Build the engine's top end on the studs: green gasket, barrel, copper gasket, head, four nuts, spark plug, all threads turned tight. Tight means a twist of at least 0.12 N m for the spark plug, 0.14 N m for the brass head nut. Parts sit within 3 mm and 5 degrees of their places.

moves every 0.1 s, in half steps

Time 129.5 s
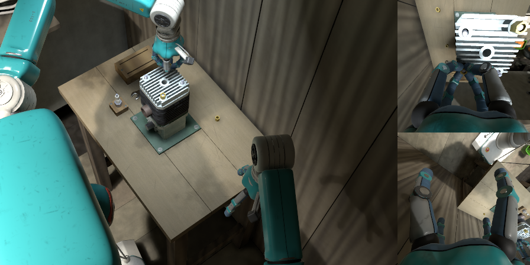C560 R541765367500600500455500590126t500427623i572500623m500572623r428500623e541739301 L490786475500600500482501402007t500510622i510500622m500490622r489500621e420719491

L498492501500558500500
L498492501500558500500
L497492499500558500500
L498492501500560500500
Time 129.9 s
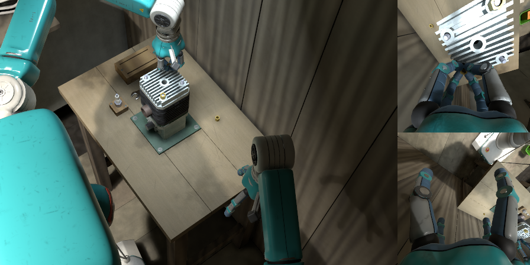C560 R541765367500600500455500590126t500427623i572500623m500572623r428500623e541739301 L490786475500600500442500418007t500510622i510500622m500489622r490500621e420721491

L498492501500560500500
L497492499501548497500t500474479r534500470e498500501
L498492501501534497500e497494499
L498492501500524500500
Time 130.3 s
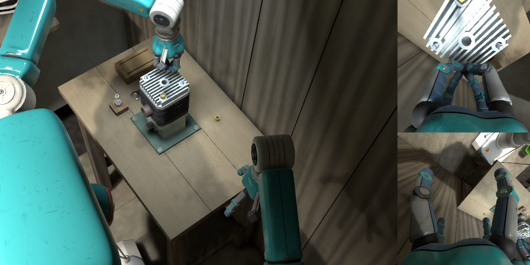C560 R541765367500600500455500590126t500427623i572500623m500572623r428500623e541739301 L490786475501600500418501443007t500510622i510500622m500489622r490500621e420722492

L497496499500490500500
L497496499500480500500
L497496499
hold
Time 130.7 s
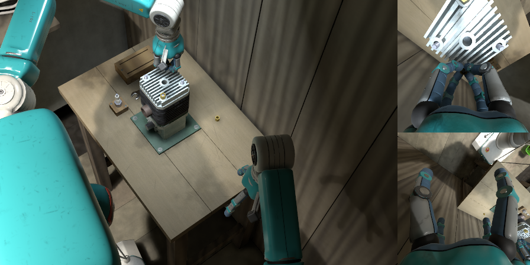C560 R541765367500600500455500590126t500427623i572500623m500572623r428500623e541739301 L490786475500600500421500439007t500510622i510500622m500489622r490500621e420722492

hold
L497494499t500486491i479500486m500522486r520500488
Lt500501500i499500500m500501500r501500500
L497492499t500502500i501500500m500499500r499500500
L497488499t500502500i502500500m500498500r498500500
L497474499t500503499i503500499m500497499r497500499
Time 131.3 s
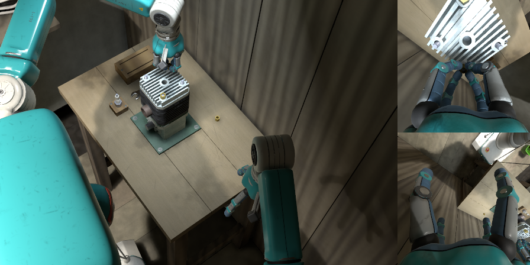C560 R541765367500600500455500590126t500427623i572500623m500572623r428500623e541739301 L490785475500600500421500439013t500513622i513500623m500487623r487500622e420721492

L497454499500496500500t500505500i506500499m500494499r495500499
L497428499500480500500t500506501i506500500m500494500r495500500
L497410499498462501500i505500501r495500501
L503412503498436501500
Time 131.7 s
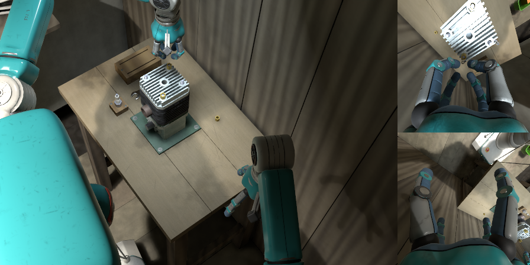C560 R541765367500600500455500590126t500427623i572500623m500572623r428500623e541739301 L490769475500600499435500424024t500518623i518500623m500481623r482500622e419717490

L505426509496414501500r498500501
L510450512496400501500t500501500e508476487
L511470515497392503500i501500500e510478486
L511482515497390503500
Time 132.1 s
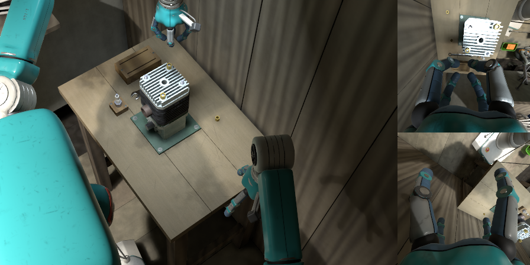C560 R541765367500600500455500590126t500427623i572500623m500572623r428500623e541739301 L492760478500600497505497400025t500519623i519500623m500481623r481500623e420712487

L514488517497390503500
L512492519495388506500
L512494517495388506500e514490491
L514496517497390505500e513488489
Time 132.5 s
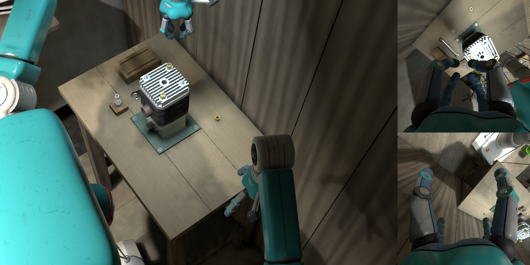C560 R541765367500600500455500590126t500427623i572500623m500572623r428500623e541739301 L495759482499600495577497436025t500520623i520500623m500481623r481500623e423710486

L514498517498390507500e515490489
L514498517496390508500e518494490
L514498517498390507500e516494491
L512500517499390509500e518494490
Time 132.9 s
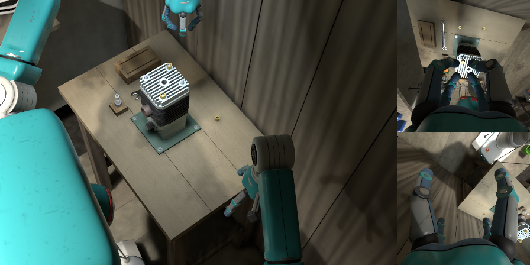C560 R541765367500600500455500590126t500427623i572500623m500572623r428500623e541739301 L499759486499600493599502514025t500520623i520500623m500481623r481500623e426708483

L512502517497390509500e518496490
L512506517497390509500e520496490
L512514517499390511500
L511528515499392511500
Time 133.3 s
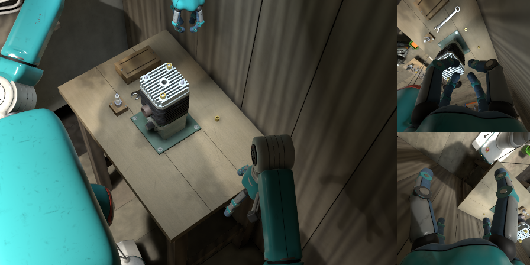C560 R541765367500600500455500590126t500427623i572500623m500572623r428500623e541739301 L502762490498600491557509582025t500520623i520500623m500481623r481500623e431707481

L510548512497396511500
L506574506499414509500
L501598502498436507500
L498608501500446506500
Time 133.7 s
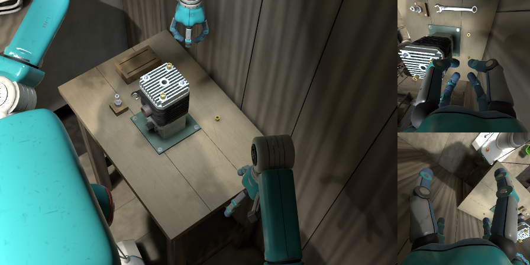C560 R541765367500600500455500590126t500427623i572500623m500572623r428500623e541739301 L503780491498599488501512599025t500520623i520500623m500481623r481500623e434712482

L498608501500448506500e517532507
L499608498499448504500e525534505
L499608498499448504500
L498608501498448507500
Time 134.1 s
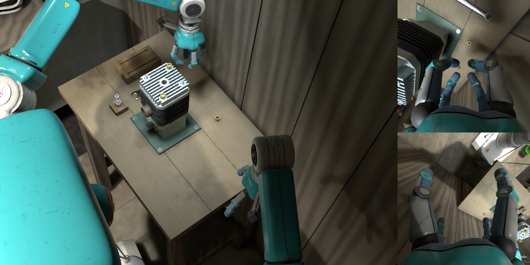C560 R541765367500600500455500590126t500427623i572500623m500572623r428500623e541739301 L503805491498599487463511592025t500520623i520500623m500481623r481500623e438720483

L498606501498450507500e524562509
L500604500500450506500e523566507
L500598500500452506500
L497576499499464504500
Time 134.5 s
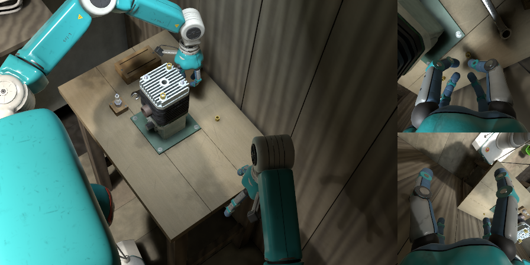C560 R541765367500600500455500590126t500427623i572500623m500572623r428500623e541739301 L503827491497599486432508573025t500520623i520500623m500481623r481500623e444733484

L497552499501476502500
L498524501500486500500
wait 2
L499496498
hold
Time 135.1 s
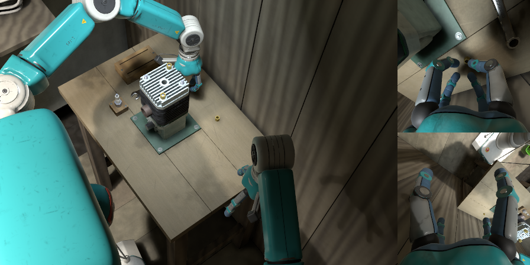C560 R541765367500600500455500590126t500427623i572500623m500572623r428500623e541739301 L503832491498599486426508567025t500520623i520500623m500481623r481500623e446738484

hold
L499496498
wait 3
L497514503503500501500t500499499i497500499m500503499r502500499
L493532504t500495498i492500497m500508497r508500497
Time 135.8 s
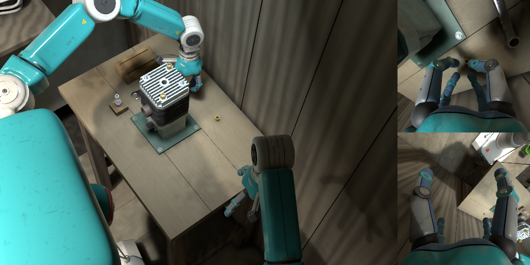C560 R541765367500600500455500590126t500427623i572500623m500572623r428500623e541739301 L503833491498599486426508567025t500519623i519500623m500481623r481500623e446738484

L495540504t500496500i496500500m500504500r504500500
L496536501t500493501i497500501m500503501
L497520499t500498502i499500502m500501502r501500502
Lt500497501i497500501m500503501r503500501
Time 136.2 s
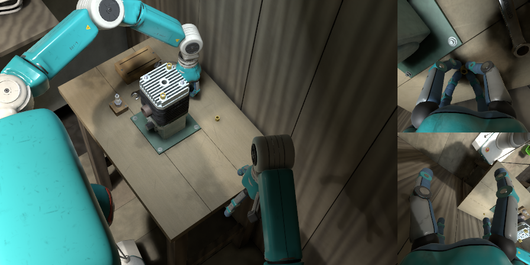C560 R541765367500600500455500590126t500427623i572500623m500572623r428500623e541739301 L502841492497599487426507567014t500513623i515500623m500485623r485500623e448744483

L500496500t500497500i496500500m500504500r504500500
Lt500496499i495500498m500505498r504500498
Lt500492496i490500495m500511494r510500495
Lt500489494i486500492m500516491r514500492
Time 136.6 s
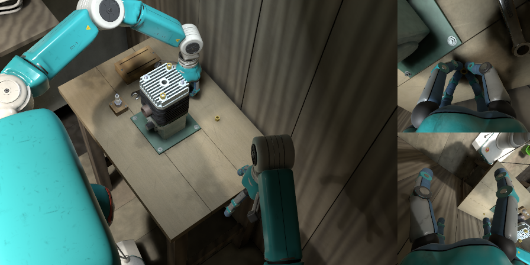C560 R541765367500600500455500590126t500427623i572500623m500572623r428500623e541739301 L502841492497599487426507567011t500512623i511500622m500488623r487500623e448744483

L497494499t500492495i491500495m500511494r510500494
L497476499t500494496i494500496m500509495r509500495
L498454501t500493496m500510495
L498428501500498500500
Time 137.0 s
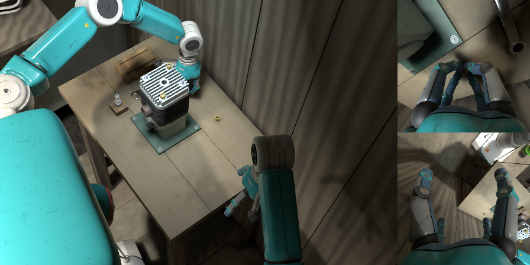C560 R541765367500600500455500590126t500427623i572500623m500572623r428500623e541739301 L502837492498599487426507567010t500511622i510500621m500488623r488500622e447740484

L499406498502496499500
L497392499502494499500
L497386499e466442505
L497386499502496499500
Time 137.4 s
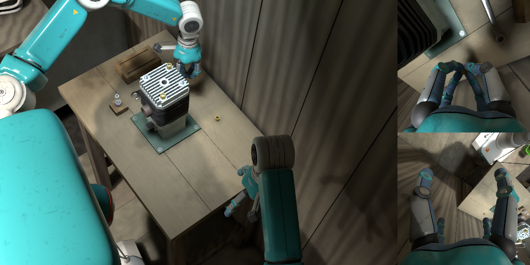C560 R541765367500600500455500590126t500427623i572500623m500572623r428500623e541739301 L502815492498599488424507565010t500511622i510500621m500488623r488500622e441727485

L497386499503494501500
L497384497
L496386495502496499500
L486390490502494499500
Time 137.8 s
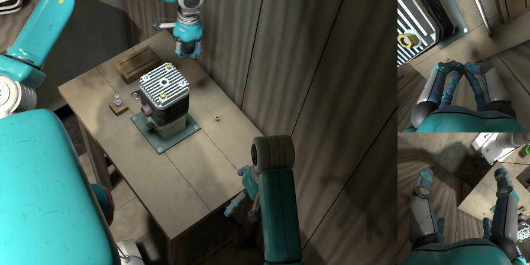C560 R541765367500600500455500590126t500427623i572500623m500572623r428500623e541739301 L502791491499599490422506562010t500511622i510500621m500488623r488500622e435715483

L471398476502494499500
L450420455502494499500
L430446438503494501500
L421472429503494501500
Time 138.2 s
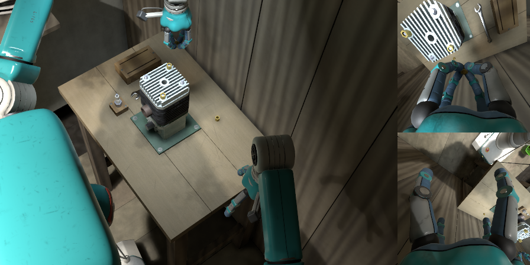C560 R541765367500600500455500590126t500427623i572500623m500572623r428500623e541739301 L492774483500600491419505558010t500511622i510500621m500488623r488500622e422704483

L418492427t500492496i493500497m499512494r511500494
L419504429500496500500t500491495i491500496m499514492r513500493e432486503
L427510435500494500500t500492496i493500497m499512493r511500494
L455522458t500493496i494500497m499510494r509500495
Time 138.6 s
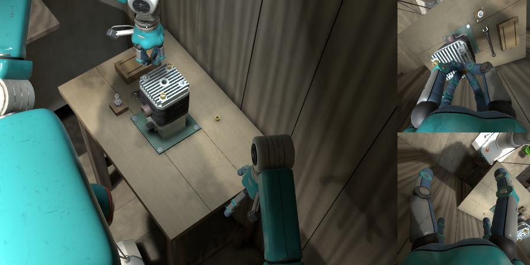C560 R541765367500600500455500590126t500427623i572500623m500572623r428500623e541739301 L476774468501600492417505555009t500511622i510500622m500489622r488500622e406701483

L482534485501498502500m499510494
L497526499m499510495
Lm499510495
hold
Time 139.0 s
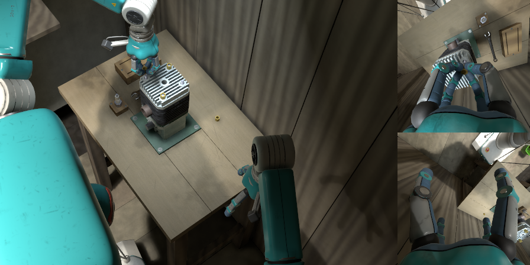C560 R541765367500600500455500590126t500427623i572500623m500572623r428500623e541739301 L474779466500600493416504554010t500511622i510500622m500488622r488500622e407702484

Lm499510494
Lm499510494
L500502500m499510494
L499506498m499510495
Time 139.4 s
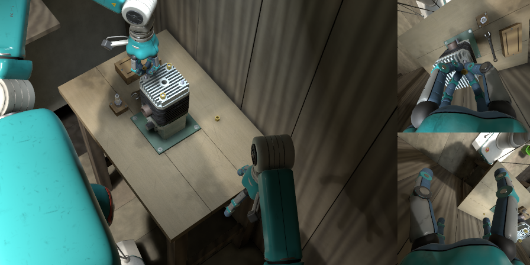C560 R541765367500600500455500590126t500427623i572500623m500572623r428500623e541739301 L474779466500600493416504554010t500511622i510500622m500488622r488500622e407702484

L499508498m499510495
L499508498501500502500m499510495
L499508498m498510495
L499506498m498510495
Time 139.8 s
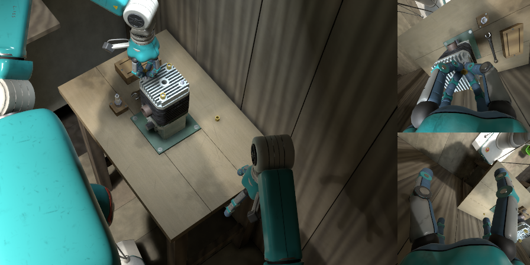C560 R541765367500600500455500590126t500427623i572500623m500572623r428500623e541739301 L474782466499600493416503554010t500511622i510500622m500488622r488500622e408702484

L497506499m498510495
L497508499i495500497m498510495
L497508499m498510495
L498506501m498510495
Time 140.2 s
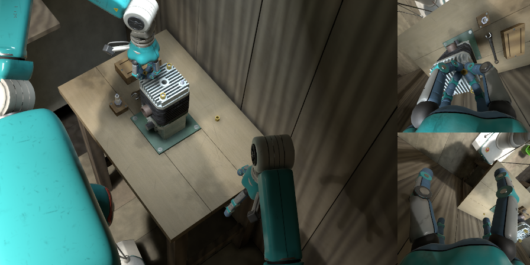C560 R541765367500600500455500590126t500427623i572500623m500572623r428500623e541739301 L474784466499600493416503554010t500511622i510500621m500488622r488500622e409703484

L498508501m498510495
L497496499t500491495i492500496m498513493r511500494
Li491500496m498513494
L500498500m498513494
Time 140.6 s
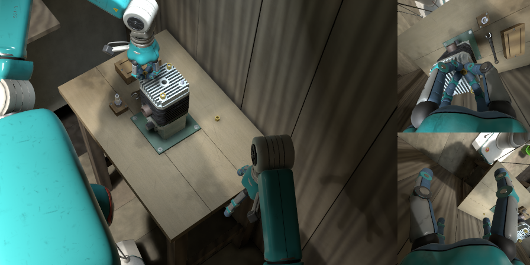C560 R541765367500600500455500590126t500427623i572500623m500572623r428500623e541739301 L474784466499600493416503554009t500511622i511500622m500488622r488500621e409703484

Lm498512494r511500495
Lm498512494
Lm498513493
Lt500493496i494500497m498510494r509500495
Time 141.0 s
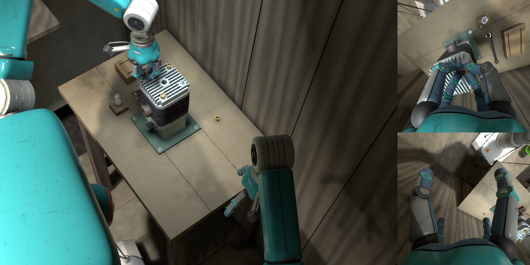C560 R541765367500600500455500590126t500427623i572500623m500572623r428500623e541739301 L474784466499600493416503554009t500511622i511500622m500488622r488500622e409703485

L498498501m498510494
Lm498510494
L498500501m498510495r509500496
Lm498510495
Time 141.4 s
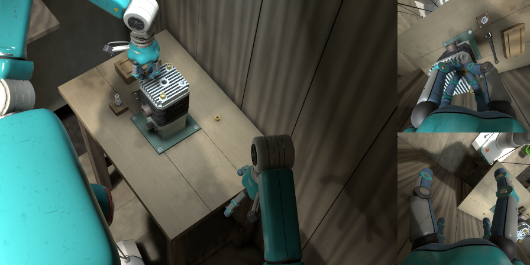C560 R541765367500600500455500590126t500427623i572500623m500572623r428500623e541739301 L474784466499600493416503555010t500511622i511500622m500488622r488500622e409703485

L497500499t500492496i493500497m498511495
Lt500491496i491500496m498512494r511500495
L497498497t500490495i489500495m498514493r512500494
L499498496t500489494i489500494m498515492r513500493
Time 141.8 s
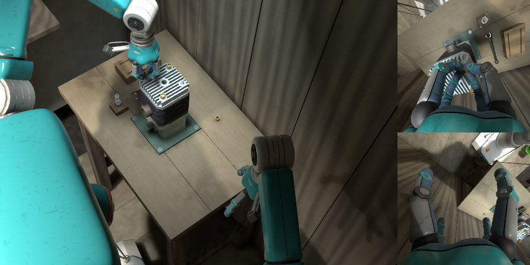C560 R541765367500600500455500590126t500427623i572500623m500572623r428500623e541739301 L474784466499600493416503554009t500511622i510500622m500488622r488500622e409703485

L499500498m498515492
L500500500m498515492
Lm498515492
L501500502m498515492
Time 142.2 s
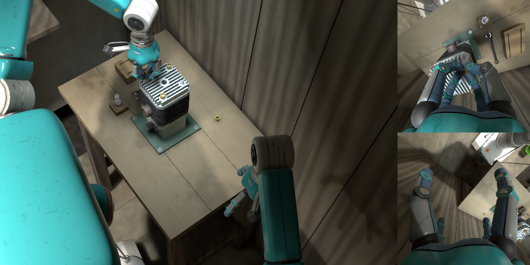C560 R541765367500600500455500590126t500427623i572500623m500572623r428500623e541739301 L474784465499600493416503554009t500511622i510500622m500489622r488500622e409703485

Lm498515492
L498498501m498515492
Lm498515492
L497500499t500492496i494500497m498511495r509500496
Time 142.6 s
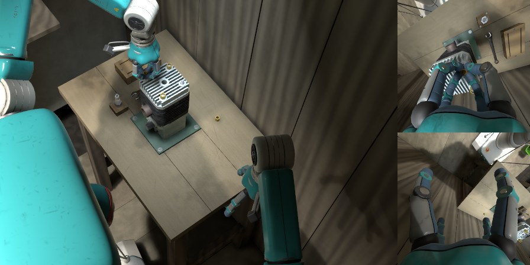C560 R541765367500600500455500590126t500427623i572500623m500572623r428500623e541739301 L474784466499600493416503554009t500511622i510500622m500488622r488500622e409703485

Lt500493496m498510495
Lt500492496m498511494
Lt500491495i491500495m498513493r511500494
Lt500490494i490500494m498514491r513500493
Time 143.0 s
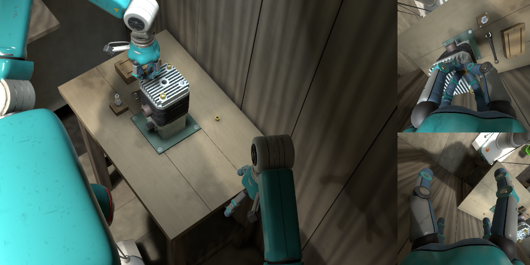C560 R541765367500600500455500590126t500427623i572500623m500572623r428500623e541739301 L474784466499600493416503554009t500511622i510500622m500488622r488500622e409703485

Lt500489494i489500494m498515491
L498498501m498515491
Lm498515492
L496500499t500491495i492500496m498513493r511500494
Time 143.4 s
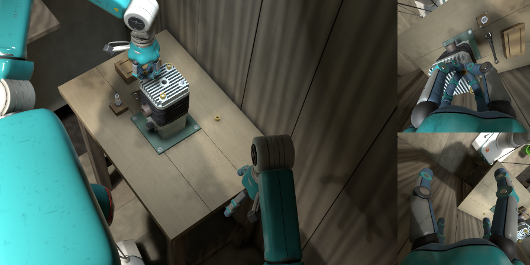C560 R541765367500600500455500590126t500427623i572500623m500572623r428500623e541739301 L474784466499600493416503555009t500511622i510500622m500489622r488500622e409703485

Lt500493496i495500498m498510495r509500496
L494498495m498510495
L496498495t500491495i493500496m498512494r510500495
L498498494t499490495i490500495m498513493r512500494
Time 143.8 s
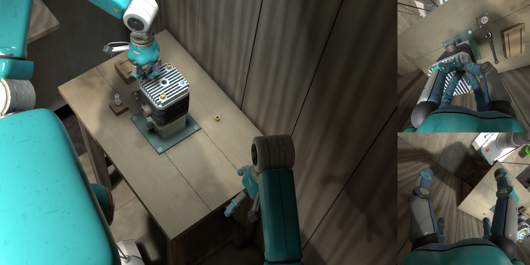C560 R541765367500600500455500590126t500427623i572500623m500572623r428500623e541739301 L474784466499600493416503554009t500511622i510500622m500488622r488500622e409703485

L498498494t499489494i489500494m498515492r514500493
L501498496m498515491r514500492
Lm498515491
L499498498m498515492
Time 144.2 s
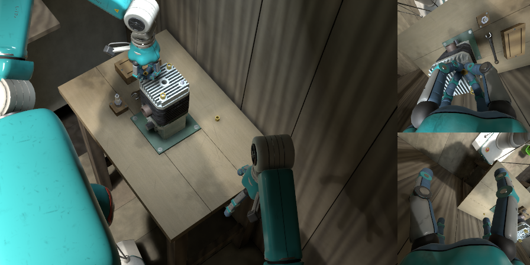C560 R541765367500600500455500590126t500427623i572500623m500572623r428500623e541739301 L474784466499600493416503554009t500511622i510500622m500489622r488500622e409703485

L500498500m498514492
L498498501m498514492
Lt499492495i495500497m498511494r510500495
L497500499t499492496m498510495
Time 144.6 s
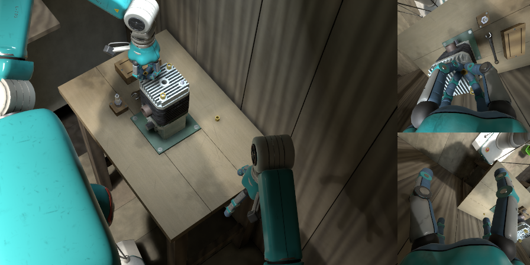C560 R541765367500600500455500590126t500427623i572500623m500572623r428500623e541739301 L474784466499600493416503554009t500511622i510500622m500488622r488500622e409703485

L497500497m498510495
Lm498510495
Li494500497m498511494
Lt499491494i493500496m498513493r512500493
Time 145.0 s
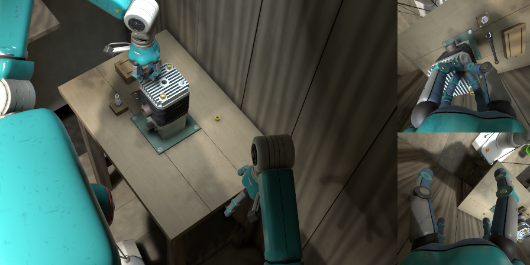C560 R541765367500600500455500590126t500427623i572500623m500572623r428500623e541739301 L474785466499600493416503554009t500511622i510500622m500488622r487500622e409703485

Lt499489494i491500496m497514492r514500493
Lt499489494i490500495m497515492r514500492
L497500497t499489494m497515491
L497504497t499489494i491500495m497515491r515500492
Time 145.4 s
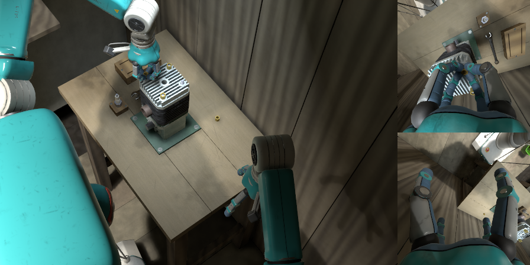C560 R541765367500600500455500590126t500427623i572500623m500572623r428500623e541739301 L474785466499600493416503554009t500511622i509500621m500489622r487500622e409703485

L497506499t499489494m497515492
L497496499t499489494m497514492
Lt499489494i492500496m497514492
Lt499489494m497515492
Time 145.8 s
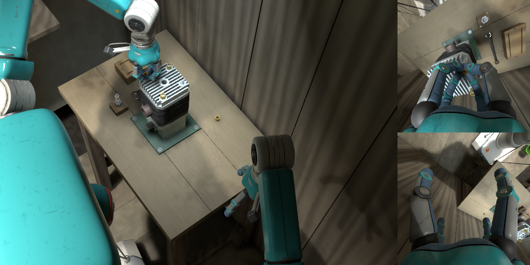C560 R541765367500600500455500590126t500427623i572500623m500572623r428500623e541739301 L474785466499600493416503554009t500511622i509500621m500489622r488500622e409704485

L497498497t499489494m497515492
Lt499489494m497515492
Lt499489494m497515492
Lt499491495i493500496m497512493r512500493
Lt500497498i497500499m499505498r505500498
Lt500501500i501500500m500499500r499500500
Lt500502500i502500500m500498500r498500500
Lt500503500i504500500m500497500r497500500
Li503500500
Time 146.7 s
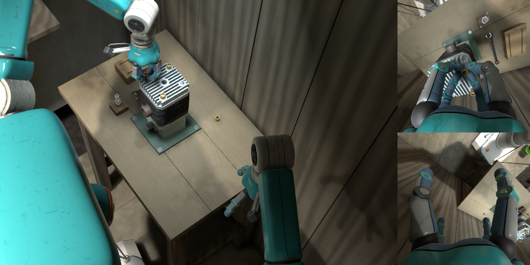C560 R541765367500600500455500590126t500427623i572500623m500572623r428500623e541739301 L474785466499600493416503555014t500514622i512500622m500486622r484500623e409704485

hold
hold
L499496498502500499500
L499496498504500501500
L500496500508500499500t500498501i500500502m500502501r502500501
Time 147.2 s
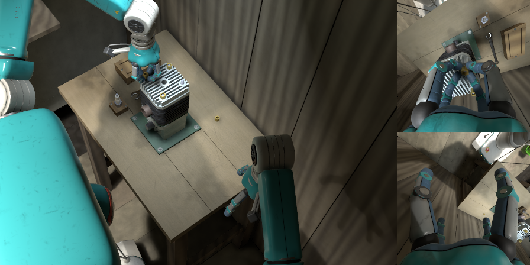C560 R541765367500600500455500590126t500427623i572500623m500572623r428500623e541739301 L474785466499600494416502555016t500515622i513500622m500485623r483500623e410703485

L498498501510500497500t500497501i498500502m500504501r504500501
L497498499508506498500t500496500i497500501r504500500
L497498499506544498500t500499499i498500499m500502499r502500499
L499498498504590499500t500495497i492500495m500509495r508500495
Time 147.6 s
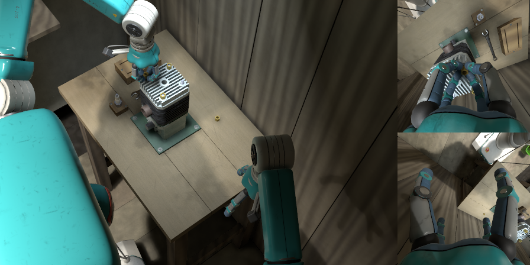C560 R541765367500600500455500590126t500427623i572500623m500572623r428500623e541739301 L474785466500600500424500565012t500512623i512500623m500487624r485500624e410703484

L499498498502614499500t500491495i488500493m500514492r514500492e495528518
L500496500500620500500t500488494i486500492m500515492r517500491
L500494500500620500500t500487493i486500492m500515491r518500490
L501494497502620499500i486500492m500515491
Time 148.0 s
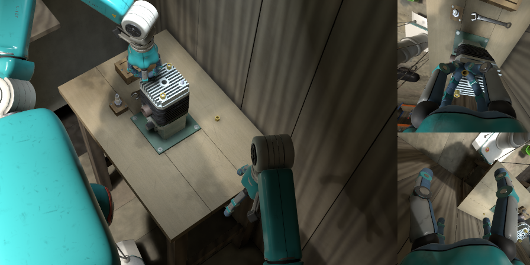C560 R541765367500600500455500590126t500427623i572500623m500572623r428500623e541739301 L474786466500600500501500600008t500511622i508500621m500490622r487500622e409708488

L501494497501620497500e499510504
L501494496499622498500
L502494493500622500500
L502494493500620500500e501508504
